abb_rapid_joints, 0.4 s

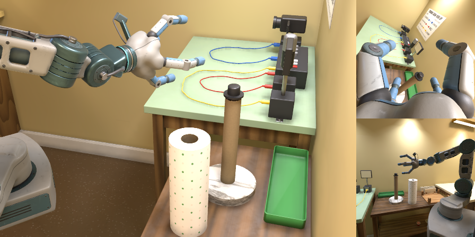R joints 117 -102 -4 124 -34 -16 81, 505 -105 1208, 94 29 -17, 28 -95 -12, 131, tips 0 -74 157, 76 0 157, 0 76 157, -76 0 157. Torso joints 582. Base. Camera -2 -954 1592, 45 74 -51, 85 -52 0
MoveAbsJ [117.3,-101.8,-3.6,123.5,-33.6,-15.7,80.5], vmax, fine, tool0;
g_MoveTo 131.0;
Set_thumb [0.0,-74.2,157.3];
Set_index [75.8,0.0,157.4];
Set_middle [0.0,75.8,157.4];
Set_ring [-75.9,0.0,157.4];
Set_torso [581.6];
Set_base [0.0,0.0,0.0];

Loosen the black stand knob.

MoveAbsJ [98.7,-85.9,5.8,94.8,-25.7,13.6,113.5], vmax, fine, tool0;
g_MoveTo 94.5;
Set_thumb [0.0,-53.9,157.4];
Set_index [56.7,0.0,157.5];
Set_middle [0.0,56.7,157.6];
Set_ring [-56.7,0.0,157.5];
Set_base [0.1,0.0,0.0];
